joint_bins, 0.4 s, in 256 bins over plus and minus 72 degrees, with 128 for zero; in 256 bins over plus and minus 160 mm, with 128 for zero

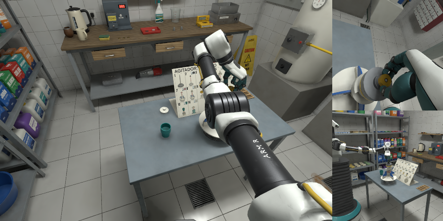R joints 73 16 29 -32 -110 99, 559 -496 308, -1 0 -100, -55 -84 1, 20, tips 13 29 124, 23 65 125, 5 64 125, -10 42 56, -22 41 51. Torso joints 348. Base. Head -18 42. Camera 88 -29 733, 68 -23 -70, -31 -95 1

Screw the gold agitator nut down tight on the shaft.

123 128 137 129 127 120 17 124 115 133 129 133 130 128 134 131 128 128 128 128 128 128 128 128 128 128 128 128
